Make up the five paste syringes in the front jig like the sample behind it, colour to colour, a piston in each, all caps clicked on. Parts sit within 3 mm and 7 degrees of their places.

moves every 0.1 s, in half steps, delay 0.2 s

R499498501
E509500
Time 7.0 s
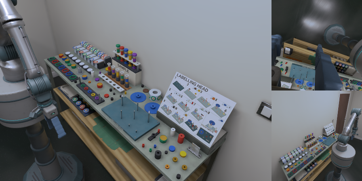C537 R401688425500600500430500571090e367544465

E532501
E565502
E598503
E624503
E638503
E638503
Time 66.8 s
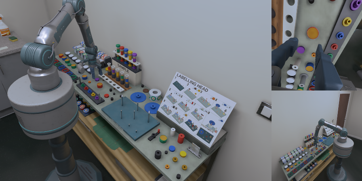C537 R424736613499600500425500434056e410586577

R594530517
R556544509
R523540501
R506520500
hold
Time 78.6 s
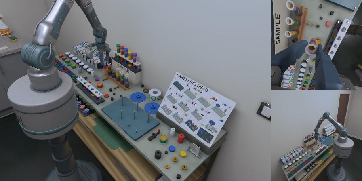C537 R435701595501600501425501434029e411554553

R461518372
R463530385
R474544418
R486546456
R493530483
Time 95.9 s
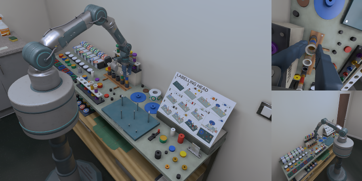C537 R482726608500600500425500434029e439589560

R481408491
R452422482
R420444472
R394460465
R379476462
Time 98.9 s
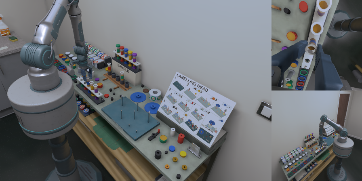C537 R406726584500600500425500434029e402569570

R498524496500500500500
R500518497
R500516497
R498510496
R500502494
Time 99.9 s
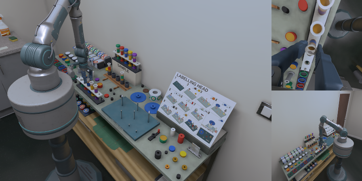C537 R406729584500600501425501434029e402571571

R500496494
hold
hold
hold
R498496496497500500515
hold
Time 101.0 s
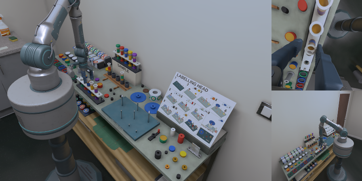C537 R406729583500600501425501434044e402570571

R497454495
R498426496
R503410503
R516420530
R534446570
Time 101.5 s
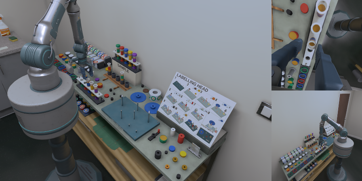C537 R406713584500600501425501434044e399559563

R549476605
R558496621
R561508624
R561514624
R561518624
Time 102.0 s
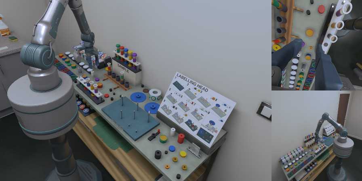C537 R420709614500600500425500434044e402563565

R560520625
R558524624
R558530621
R550536600
R535542569
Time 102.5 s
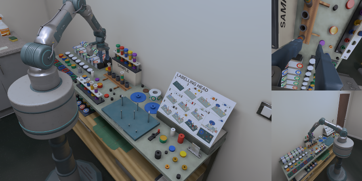C537 R434715644499600499425499434044e409588578

R519534536
R506516511
hold
hold
hold
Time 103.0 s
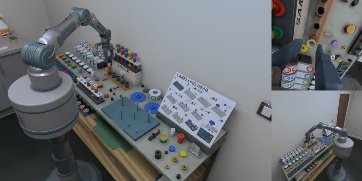C537 R439722655500600500425500434044e411602582

hold
hold
R501498499
hold
R500498497
hold
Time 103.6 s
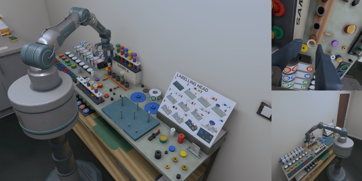C537 R440722655500600501425500434044e411602582

hold
R500514497
R500532497
R501546496
R503544497
R501530499
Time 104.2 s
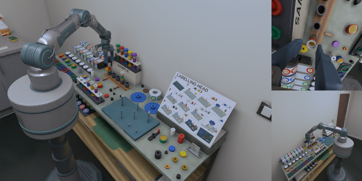C537 R440728655500600500425500434044e411608583

R503514500
R501504499
hold
hold
hold
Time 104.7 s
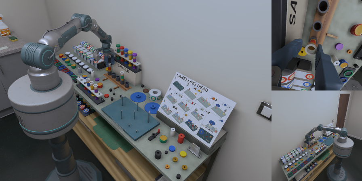C537 R440734655500600501425500434044e412612584

hold
hold
R500494497
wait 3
R500496494500500500460
R500496494500500500460
R500496497500500500460
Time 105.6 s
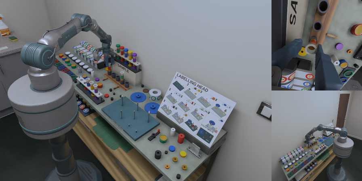C537 R440733655500600501425500434044e412612584

hold
R500498497500500500470
hold
R498484496
R498460496
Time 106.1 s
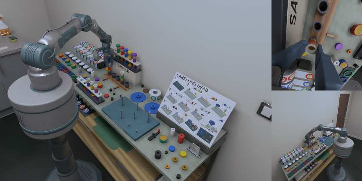C537 R440733655500600500425500434029e412612584

R500438497
R500430494
R500418494
R498404493
R483406471
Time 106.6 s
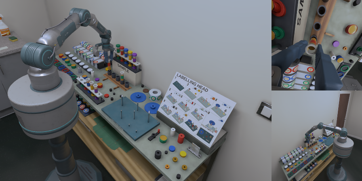C537 R440716655500600501425501434029e411600581

R458424439
R438446410
R425466391
R419480383
R419490380
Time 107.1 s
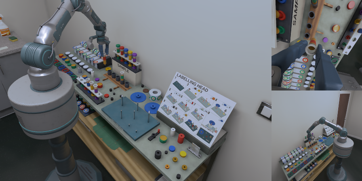C537 R428701638501600501425501434029e404572572

R419498380
R418502379
R419512380
R422522386
R438536407
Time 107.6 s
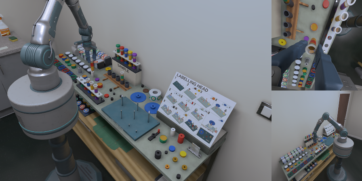C537 R407702607501600501425501434029e394555561

R461548441
R481544473
R494522489
hold
hold
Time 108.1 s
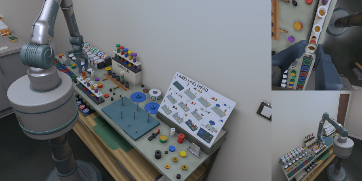C537 R397712594500600500425500434029e391558564

hold
R500508497
R500522497
R500532497
R500538497
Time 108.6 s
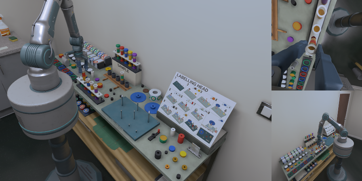C537 R397714594500600500425500434029e391559566

R500540497
R500540497
R498536496
R500528497
R500524497
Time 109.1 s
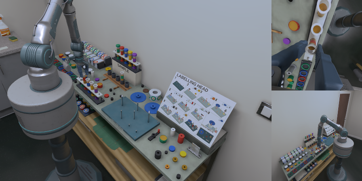C537 R397726594500600500425500434029e392568572

R500522497
R498522496
R498524496
R501518496499500501500
hold
